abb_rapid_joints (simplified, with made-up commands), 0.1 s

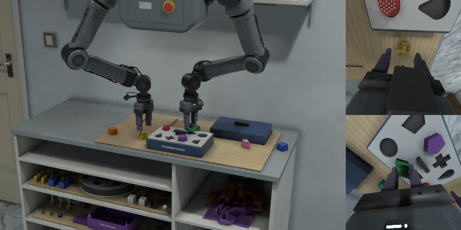R joints 28 18 -84 88 -63 -57 83, 232 -31 100, 0 0 -100, -86 52 0, 30. L joints -21 28 -30 101 -30 -65 -33, 201 191 76, 0 0 -100, -99 15 0, 64. Torso joints 750. Base. Camera -1766 -760 928, 87 36 -34, 38 -92 1
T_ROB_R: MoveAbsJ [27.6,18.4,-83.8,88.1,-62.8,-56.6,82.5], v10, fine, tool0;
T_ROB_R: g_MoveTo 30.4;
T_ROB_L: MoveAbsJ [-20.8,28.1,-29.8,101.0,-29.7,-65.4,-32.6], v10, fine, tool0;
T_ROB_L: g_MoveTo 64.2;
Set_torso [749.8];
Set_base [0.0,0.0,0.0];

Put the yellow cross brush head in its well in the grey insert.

T_ROB_R: MoveAbsJ [27.6,18.4,-84.4,87.5,-61.0,-56.2,81.1], v40, fine, tool0;
T_ROB_R: g_MoveTo 0.0;
